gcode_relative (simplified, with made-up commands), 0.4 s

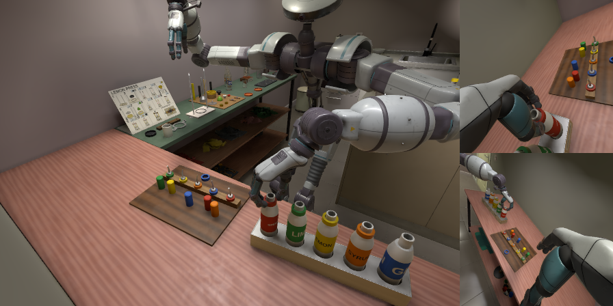R 538 -364 516, 0 0 -100, 74 68 0, 119, tips 21 -14 152, 30 130 154, 6 130 155. L 708 329 197, -1 1 -100, -90 43 1, 31, tips 22 -31 153, 34 -82 154, 9 -82 154. Base. Camera 1130 661 677, -55 -66 -52, -75 66 -4

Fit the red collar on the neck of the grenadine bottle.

T2 G91 G1 X0.0 Y0.0 Z0.0 A0.0 B0.0 C0.0 S33.1
T2 M100 (thumb) -1.4 13.3 3.1
T2 M100 (index) 1.0 -7.1 1.5
T2 M100 (middle) 0.1 -5.4 1.0
